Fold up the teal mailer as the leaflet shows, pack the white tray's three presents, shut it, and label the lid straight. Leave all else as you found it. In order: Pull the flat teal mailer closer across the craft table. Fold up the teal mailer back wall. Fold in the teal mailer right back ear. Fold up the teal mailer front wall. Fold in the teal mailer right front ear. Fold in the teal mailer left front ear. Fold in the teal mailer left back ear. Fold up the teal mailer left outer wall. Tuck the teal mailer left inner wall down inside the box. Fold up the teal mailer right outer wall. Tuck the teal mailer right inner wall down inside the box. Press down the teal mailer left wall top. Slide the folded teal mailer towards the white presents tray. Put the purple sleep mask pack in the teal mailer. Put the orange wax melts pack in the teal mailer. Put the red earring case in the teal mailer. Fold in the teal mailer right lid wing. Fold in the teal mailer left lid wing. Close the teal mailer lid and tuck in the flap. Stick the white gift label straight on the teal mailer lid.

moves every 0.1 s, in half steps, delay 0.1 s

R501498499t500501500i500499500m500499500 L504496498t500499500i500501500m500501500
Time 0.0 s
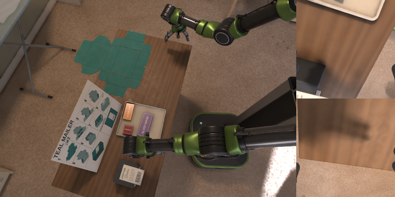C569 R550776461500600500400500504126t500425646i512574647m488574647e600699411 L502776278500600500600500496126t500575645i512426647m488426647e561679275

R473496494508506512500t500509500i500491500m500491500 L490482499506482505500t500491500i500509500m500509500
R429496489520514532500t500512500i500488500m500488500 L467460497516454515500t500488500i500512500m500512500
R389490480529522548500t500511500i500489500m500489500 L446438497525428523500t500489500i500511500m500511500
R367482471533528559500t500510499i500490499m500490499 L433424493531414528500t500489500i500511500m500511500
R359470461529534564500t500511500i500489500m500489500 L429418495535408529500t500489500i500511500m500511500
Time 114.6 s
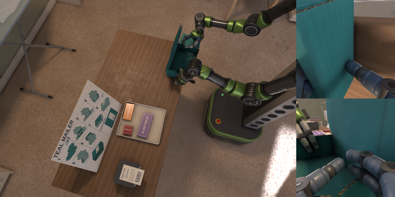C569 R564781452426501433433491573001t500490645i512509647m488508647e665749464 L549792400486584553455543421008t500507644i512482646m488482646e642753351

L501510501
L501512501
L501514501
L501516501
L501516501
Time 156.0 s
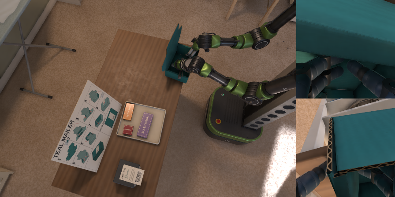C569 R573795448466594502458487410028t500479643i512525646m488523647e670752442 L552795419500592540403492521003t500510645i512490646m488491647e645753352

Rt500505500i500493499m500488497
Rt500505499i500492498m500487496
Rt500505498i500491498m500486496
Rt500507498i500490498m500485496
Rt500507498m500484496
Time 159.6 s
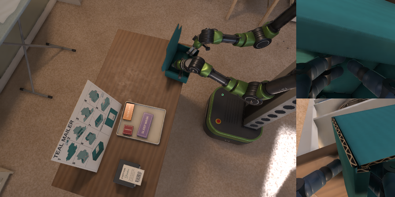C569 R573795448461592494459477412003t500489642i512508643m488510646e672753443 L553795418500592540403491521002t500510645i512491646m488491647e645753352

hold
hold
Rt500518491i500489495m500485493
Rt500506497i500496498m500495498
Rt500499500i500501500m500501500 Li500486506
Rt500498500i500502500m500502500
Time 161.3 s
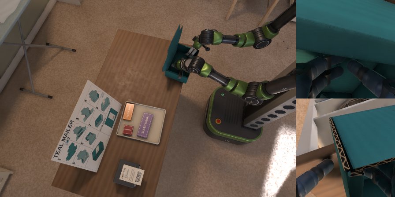C569 R573795448461592495459478411033t500475646i512525646m488525646e672753443 L552795418500592540403491521003t500510645i512491647m488491647e645753352

R495458509516502503500
R489428503517502505500t500500499
R482408502513502506500t500503499
R480404504510502507500
R485418511
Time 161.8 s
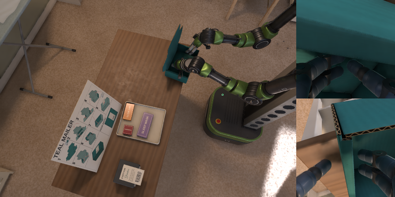C569 R571785449459591504459485410035t500472646i512525646m488525646e669752442 L552795418500592540403491521003t500510645i512491647m488491647e645753352

R491440516
R500464527
R504484534
R507502531
R507514522
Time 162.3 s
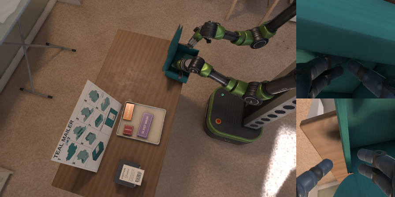C569 R570775453458590506458486410034t500473645i512525646m488525646e667751443 L552795418500592540403491521003t500510645i512491647m488491647e645753352

R505522510
R502526504
R501530501
R500528500
R500524500 Li500486504
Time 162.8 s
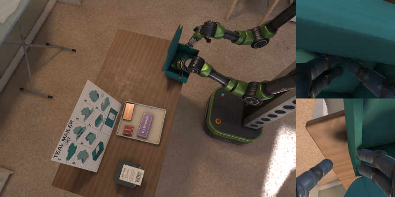C569 R570779455457590506459486410034t500473645i512525646m488525646e669752443 L552795418500592540403491521003t500510645i512491647m488491647e645753352

R501524501
Ri500500502
Li500486505
R501512501i500500503
R501502501i500496501
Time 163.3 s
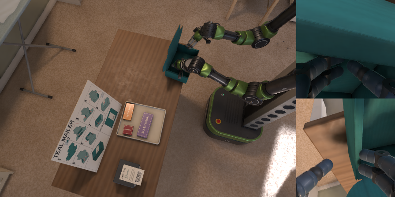C569 R570781455457590505459485410037t500473645i512530647m488525646e669752443 L552795419500592540403491521003t500510645i512491646m488491647e645753352

Ri500494500m500500501 Li500486506
Ri500493499
Ri500492499
Ri500491498
Ri500491498
Ri500490498
R501500501t500496500i500494498m500506501 L506516497t500504500i500482505m500496500
R498496493t500495500i500495497m500508500 L506508497t500513500i500471504m500487500
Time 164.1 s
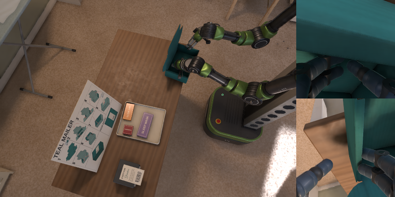C569 R570781455457590505459486410036t500473645i512529648m488524647e669752443 L552795419500592540403491521003t500511645i512490646m488491647e645753352

R494486486i500496497m500509500 L507498498t500515500i500465502m500485500
R494464483m500503500 L507482498i500463502
R498444487500494500500i500500499 L508462497i500467501
R505446491499468499500i500504501m500498500 L510434492
R511458497498438496500 L511410491500496497500i500505499
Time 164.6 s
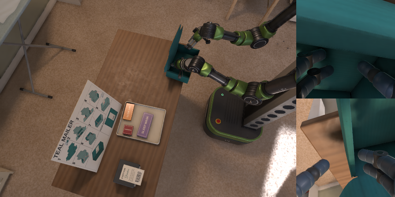C569 R569776453458590505460486410043t500468645i512526645m488532647e667752443 L553792418501592539403492521043t500526645i512455648m488476647e645753352

R520472502503412497500i500504501 L514402494499474489500i500518499
R524476506508400500500 L516408501498448479500i500520499
R533478508516396503500 L505424494496426475500i500514499
R540478507523398505500 L492442482494412473500
R545484501531400507500 L480464463495406476500
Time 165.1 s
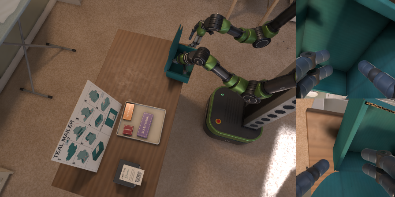C569 R573770453463592485516490402045t500468645i512530646m488531647e677754445 L555775417500592538400502495035t500526645i512473647m488475647e642752355

R548488498537402510500 L473482449493404480500
R547490496543404512500 L472492439494404486500
R544490499545410513500 L470496435492402490500
R531492501536434511500 L470494432493402496500
R520496502 L470494429492406500500
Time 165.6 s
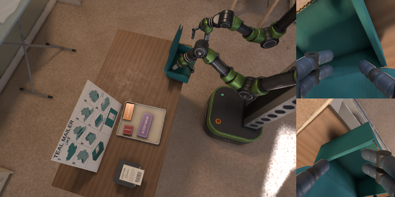C569 R582768453468594486572515432045t500468645i512530646m488531647e691757446 L549772407488594532424512436034t500526645i512475647m488475647e637750359

L470510432492424503500
L470526438493446505500
L479538454494468503500
L490538472
L498536487
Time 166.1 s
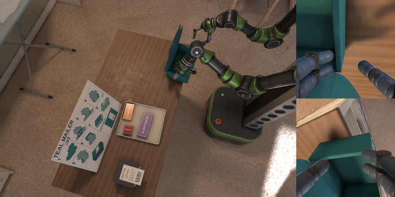C569 R583768453467594489579520442045t500468645i512530646m488531647e693757446 L543775395475595520457508410034t500526645i512475647m488475647e635749359

L501532496
L501526499
L501524501
Li500495502
Li500493503
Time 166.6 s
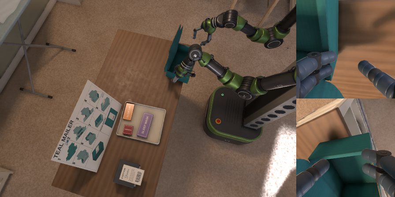C569 R583768453467594489578520441045t500468645i512530646m488531647e693757446 L542779394475595519459507409031t500526645i512480644m488475647e636749358

L501506501i500493503
L501492501i500496501
hold
Li500500499
Li500501499
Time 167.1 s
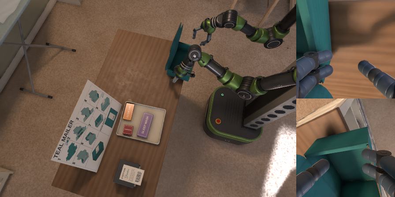C569 R583768453467594489578520441045t500468645i512530646m488531647e693757446 L542780395475595519459507409035t500526645i512473647m488475647e636749358

hold
Li500501500
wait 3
R504498498
hold
R504498498
hold
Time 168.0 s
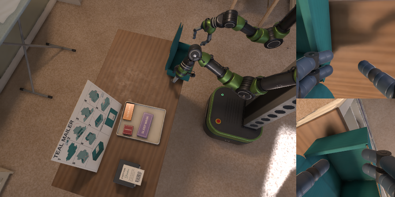C569 R583768453467594489578520441045t500468645i512530646m488531647e694757446 L542780395475595519458507409034t500526645i512475647m488475647e636749358

hold
R481502483t500505500i500496500m500494500 L503480500t500495500i500505500m500506500
R459504468499498499500 L503466500
R440508453498498496500t500505500i500496500m500494500 L506464505499500499500t500495500i500505500m500506500
R432510449498498496500t500505500i500496501m500494500 L509474511497500497500t500495500i500505500m500506500
R431512448497498494500t500505500i500496501m500494500 L512486516496500496500t500495500i500505500m500506500
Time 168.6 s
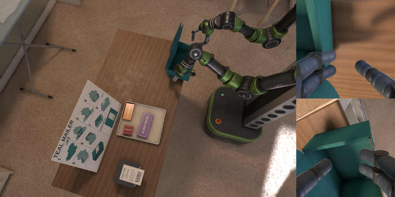C569 R577769448469594488579519442035t500474645i512526646m488525647e686756445 L543776395475595519458507409024t500521645i512480647m488481647e635749359

R434518451t500505500i500495500m500494500 L515492516496498496500t500495500i500505500m500506500
R444532457498498496500t500505500i500494500m500494500 L516494518496498496500t500495500i500505500m500506500
R456550465498498496500t500505500i500494500m500494500 L515494519496498496500t500495500i500505500m500506500
R472568477498498496500t500505500i500495500m500494500 L517492520494498495500t500495500i500505500m500506500
R487578488497498497500t500505500i500494500m500494500 L515492519494498495500t500495500i500505500m500506499
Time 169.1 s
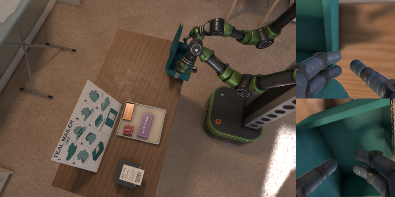C569 R566775440472595486580515443019t500481645i512519647m488516647e676754444 L545775398477596516459505409008t500513645i512487647m488490647e634748362

R496580496497498497500t500505500i500494500m500494500 L515492519494498495500t500495500i500505500m500506499
R501576499497498497500t500505500i500494500 L515494519496498496500t500495500i500505500
R503566500498498496500t500503500i500497500m500499500 L517496520496498496500t500495500i500505500m500502500
R503556500t500505498i500495498m500495498 L515498519496498496500t500496498i500503498m500503499
R501544499t500502500i500497500m500499500 L512504516494498495500t500487493i500510495m500510495
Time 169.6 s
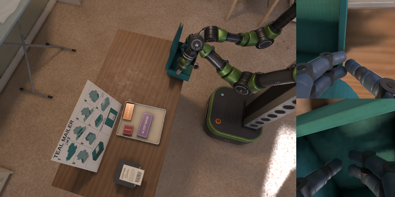C569 R564790439475596485582512444006t500488645i512512647m488510647e678755444 L548774402480597512461503408000t500506646i512494647m488495647e633747365

R501534499t500504499i500496499m500496499 L509508511t500478487i500518491m500518491
R501528499t500507497i500494498m500495498 L506514505t500476485i500519490m500520489
R503524500t500499500i500500501m500502500 L504516501500500497500t500484491i500513494m500514493
R503516500t500497502i500502501 L503516500t500491495i500507497m500508496
Rt500496502 L503516500t500498499i500502500m500503499
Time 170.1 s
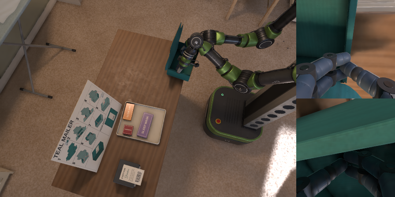C569 R564796439475596484582512444000t500492644i512505645m488507646e679755444 L549776404483598509462502408000t500501643i512498645m488499645e632746366

Ri500505503 L500520500t500503501i500498501m500499501
Ri500507503 L500524500t500503501i500498501
Ri500508504 L500524500i500498500m500499500
Ri500509504 L501524501t500499499i500501499m500503499
Ri500510505 L501526501
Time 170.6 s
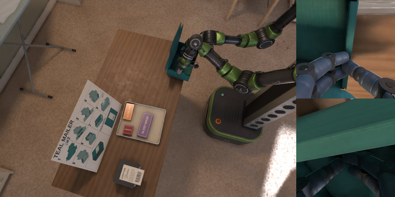C569 R564796439475596484582512444000t500490645i512505644m488509646e678755444 L549779404483598510462502408000t500504643i512495646m488497646e633746365

Ri500511505 L500524500499500499500
Ri500512505 Lt500498500i500503499m500504498
Ri500513506 Lt500497500i500504499m500505498
Ri500514506 L501514499t500496500i500505499m500506498
Ri500515506 L501508499
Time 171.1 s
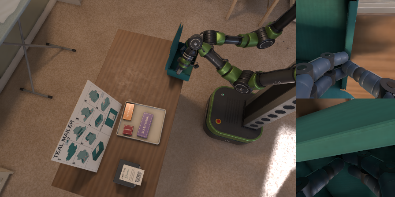C569 R564796439475595485582513444001t500490645i512505645m488509646e678755444 L549779404482598509462502408000t500503642i512495645m488497646e632746366

Ri500515506 L503506500t500494499i500506498m500507497
Ri500516506
Ri500516506 L501508501t500493498i500508497m500509496
Ri500517507 Lt500492496m500509495
Ri500518507 Lt500491496i500509496m500510495
Li500510496m500510495
Ri500519506 Lt500490496m500511495
R504514498i500519506 L501514499t500490495i500510495
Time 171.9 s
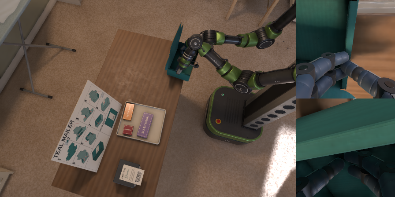C569 R564795439475596485582513444001t500490645i512507646m488509646e678755444 L549778404483598509462502408000t500502643i512495646m488499646e632746366

R504516498i500520507 L500522497t500489494i500511494m500512494
L500526494t500488494i500512494
Ri500521507 L498530493t500488494m500512494
L498530490t500488494i500514494
Ri500522507 L497530489t500487493m500513493
Ri500523507 L497530489i500515493
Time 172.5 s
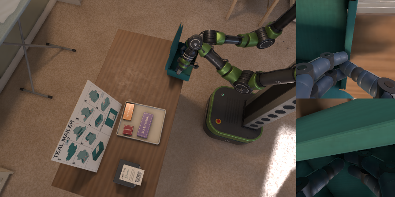C569 R564795439474595485582513444001t500490645i512507646m488509646e678754444 L549779403482598510462502408000t500501642i512494646m488499646e632746365

Lt500486492i500516492m500514492
Ri500524507
Lt500486492i500518492m500515492
Ri500525507
Lt500485492i500519492m500516492
Ri500526507 Lt500484491i500519491m500517491
Lt500484490i500520491
Ri500527507 L498526490t500484490
R504508498e504492501 L498518490t500483489i500521490m500518490e507494495
R504492498i500527507e504474501 L497500489m500518490e505478494
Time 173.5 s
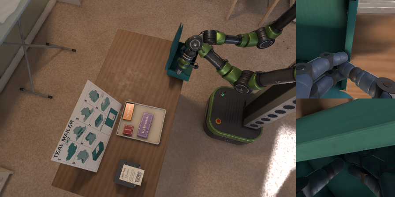C569 R564795439474595484582513444002t500490645i512508646m488509646e678754444 L549779404483598510462503408000t500498641i512494645m488500644e633746365

R504470498e504458501 L497478489t500483488i500521490e504460496
R506450497i500523505e503446500 L498454490t500482488i500521490m500519490e503448497
R504436498i500513502e501442501 L501434496t500484490i500518491m500517491e500442500
R504430498i500489497e500440500 L506430500m500516491e500440500
R506438500i500479495e499440501 L506438500t500483489i500517491m500517490e500440500
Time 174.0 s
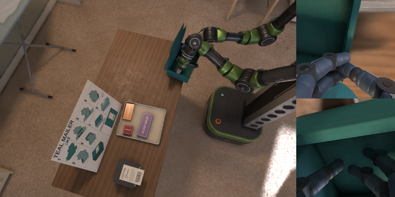C569 R564786439475596484582512444013t500490645i512530652m488509646e678745444 L548772402483598509462502408000t500498641i512498644m488500645e633737364

R503454500i500480494e500440500 L503452500t500482488e501442499
R500472500i500488496e499458501 Li500518490m500518489e501458499
Ri500494498 Lt500487491i500513493m500513492
Lt500493495i500508496m500508495
Lt500499499i500503499m500503499
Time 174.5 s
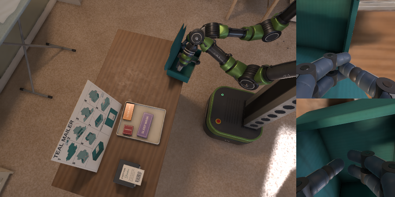C569 R564781439475596484582512444003t500490645i512510647m488509646e679738444 L549766402483598509462502408000t500499641i512498645m488500645e633730364

Lt500505502i500498501m500498501
Lt500506502i500497501m500497501
Li500497501
R503494500t500494500i500506500m500506500 L503500500m500497501
R503478500t500486500i500514500m500514500 L504510498501502501500t500510502i500493501m500492502
R504456501 L507518495504504501500t500519503i500485502m500482502
R510426509499500501500t500491500 L510526495506506503500t500522502i500482501m500479501
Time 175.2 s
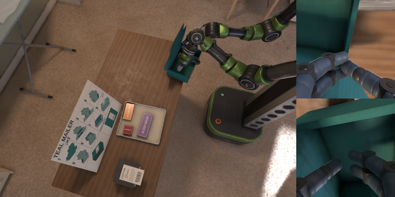C569 R564779439475596484582512444019t500481645i512517646m488517646e679738444 L549766402483598509461502408000t500507643i512492646m488494647e634730364

R521408524497502503500 L511530494506508503500t500515501m500484500
R541416553497504503500i500502500 L511532494506508503500
R560438579499504504500m500501500 L511532494507508504500t500502501m500497500
R574462600497504503500 L510532495507506504500i500499500
R580476608499504504500 L510532495506506503500t500499501
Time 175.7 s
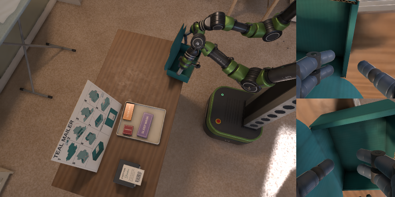C569 R570765447473595484580513442031t500475645i512524647m488523646e684739446 L550772401482597514457505410033t500526645i512476647m488476647e638733360

R583480611497504503500 L507534495504504501500t500499500i500501500m500501500
R583482611499504504500 L504538496t500499500
R583482611499504504500 L503540497t500499500
R583484611499504504500 L501540499t500499500i500501499
R582484609499504504500 L501532499
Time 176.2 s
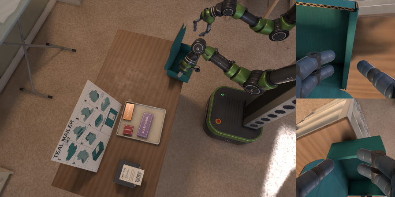C569 R586761469470594483579514440031t500475645i512524647m488524646e697740446 L551780401482597517455507411030t500524645i512477647m488477647e640734358

R583484611500506503500 L503524500
R583484611500506503500 L503514500
R577482602
R556488572499502501500
R533492541
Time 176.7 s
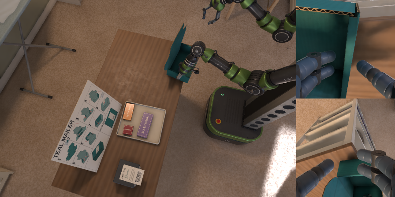C569 R602758490467593483576515437031t500475645i512524647m488524646e701740444 L551784401482597517455507411030t500524645i512478646m488477647e640734358

hold
hold
hold
hold
Lt500495500i500504500m500506499
hold
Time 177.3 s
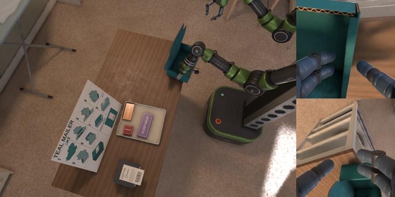C569 R604758494467593482576515437031t500475645i512524647m488524646e701740444 L551784401482597517455507411029t500524645i512478646m488477647e640734358

Lt500495500i500504500m500506500
Lt500495500i500504500m500505500
Lt500495500i500504500m500505500
Lt500495500i500504500m500505500
Lt500495500i500504500m500505500
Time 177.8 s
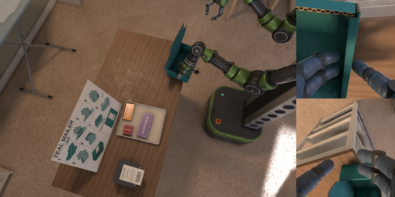C569 R604758494467593482576515437031t500475645i512524647m488524646e701740444 L551784401482597517455507411014t500516645i512484646m488485647e640734358

Lt500495500i500504500m500505500
Lt500495500i500504500m500505500
Lt500501500i500504500m500501500
Lt500501499i500505500m500500499
Lt500495498i500502499m500504498
Lt500489496i500503498m500507497
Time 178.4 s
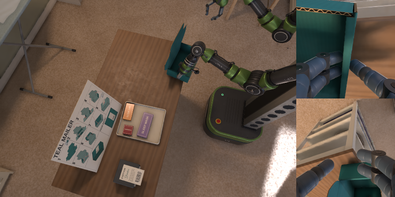C569 R604758494467593482576515437031t500475645i512524647m488524646e701740444 L551784401482597517455507411007t500514646i512490647m488489647e641734358

Lt500486495i500506497m500510497
Li500507497
Li500508497m500510496
Lm500511496
hold
L498498496
L488498489
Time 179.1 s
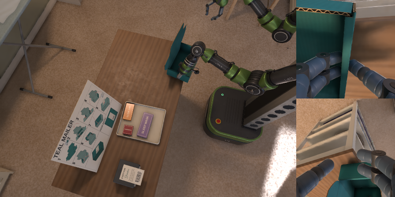C569 R604758494467593482576515437031t500475645i512524647m488524646e701740444 L551784401482597517455507411005t500511645i512489646m488489647e641734358

L478498483500502500500
L469500477
L462498474500504500500
L450498466500504500500
L440498459501506501500
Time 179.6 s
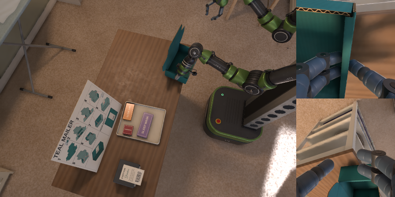C569 R604758494467593482576515437031t500475645i512524647m488524646e701740444 L546784398482597517453507412005t500511645i512489646m488489647e637733358

L433498452500506500500
L430498450499506501500
L428498445499506501500
L429498444500506503500
L431498442501506501500
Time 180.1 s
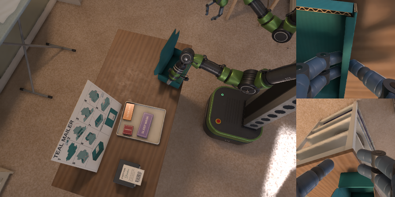C569 R604758494467593482576515437031t500475645i512524647m488524646e701740444 L533784389483597518450507414005t500511645i512489646m488489647e629730357

L432498441500506500500
L433498439500508500500
L435498438499508501500
L436498437499508501500
L440498438499506501500t500490496m500511495
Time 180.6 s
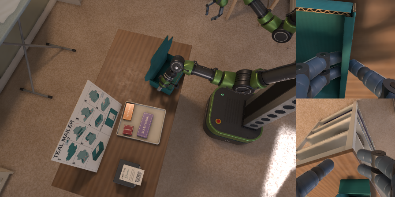C569 R604758493467593482576515437031t500475645i512524647m488524646e701740444 L519784378484597519445507417005t500511645i512489646m488489647e619725355

L446498443500506500500
L455498451
L466498461501504501500
L474498469
L485498478
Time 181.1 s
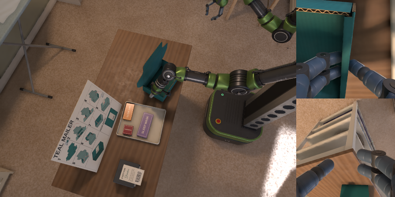C569 R604758493467593482576515437031t500475645i512524647m488524646e701740444 L509784368485597520442507419005t500511645i512489646m488489647e612721352

L492498488
hold
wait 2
Lt500493497i500506498m500508497
Lt500498499i500502499m500502499
Lt500501500i500499500m500499500
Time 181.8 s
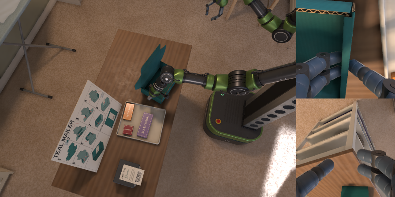C569 R604758493467593482576515437031t500475645i512524647m488524646e701740444 L507784366484597520442507419006t500512645i512489646m488489647e611720352

Lt500502500i500498500m500498500
Lt500503500i500496500m500497500
Lt500505500i500495500m500495500
Lt500513500i500488500m500488500
Lt500519500i500481500m500481500
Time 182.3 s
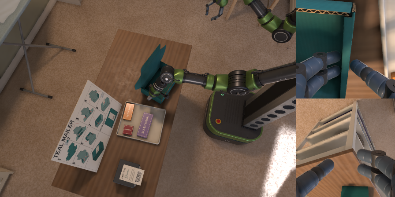C569 R604758493467593482576515437031t500475645i512524647m488524646e701740444 L507784366484597520442507419019t500519646i512482647m488483647e611720352

Lt500524500i500475500m500475500
Lt500522500i500478500m500477500
hold
hold
hold
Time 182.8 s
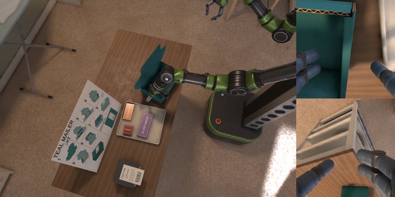C569 R604758493467593482576515437031t500475645i512524647m488524646e701740444 L508784366484597520442507419074t500546646i512455647m488455647e611720352

hold
L503496500
L503486500
L503472500
L501456499
L507442498
L527430500
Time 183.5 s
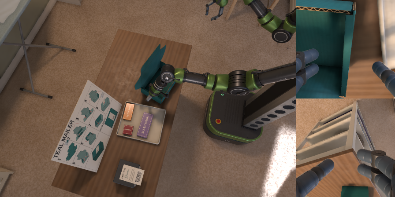C569 R604758493467593482576515437031t500475645i512524647m488524646e701740444 L508780366484597520442507419075t500547646i512455647m488454647e612721351

L554426500499506499500
L591444504496522499500
L617468509493540499500
L635490509490556496500
L642500507487566496500
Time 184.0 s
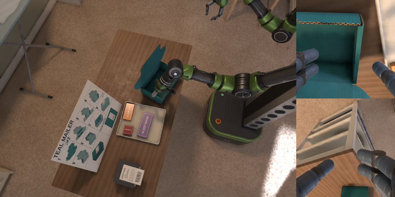C569 R604758493467593482576515437031t500475645i512524647m488524646e701740444 L521769367486597519433505426075t500547646i512455647m488454647e626730349

L644504502484570497500
L644506499481574497500
L644506496480574495500
L644506493477576495500
L644506490476576497500
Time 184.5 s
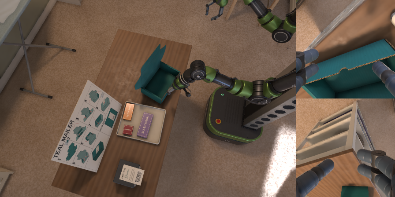C569 R604758493467593482576515437031t500475645i512524647m488524646e701740444 L549770367496599512406501465075t500547646i512455647m488454647e650738344

L635504488477572498500
L597502491483552498500
L555500493
hold
hold
